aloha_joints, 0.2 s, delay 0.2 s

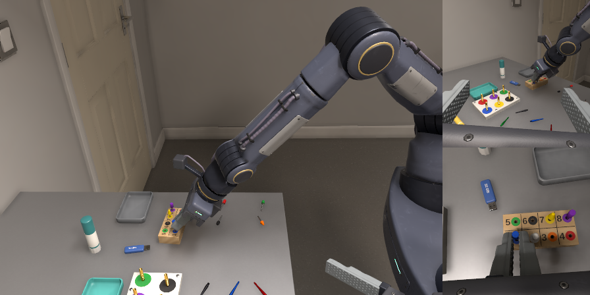R joints -43 68 -36 86 -11 6 36, 637 -9 55, 61 2 -79, 5 -100 1, 7. L joints 59 16 0 140 83 77 1, 358 270 229, 83 -55 -7, -56 -82 -12, 110. Torso joints 521. Camera 400 592 647, 18 -83 -53, -98 -18 -4
[1.036, 0.273, -0.003, 2.446, 1.457, 1.339, 0.016, 1.00, -0.755, 1.194, -0.628, 1.492, -0.184, 0.097, 0.628, 0.06, 0.521]

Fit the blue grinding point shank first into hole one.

[1.036, 0.273, -0.003, 2.446, 1.457, 1.339, 0.016, 1.00, -0.751, 1.204, -0.627, 1.488, -0.182, 0.090, 0.629, 0.00, 0.521]
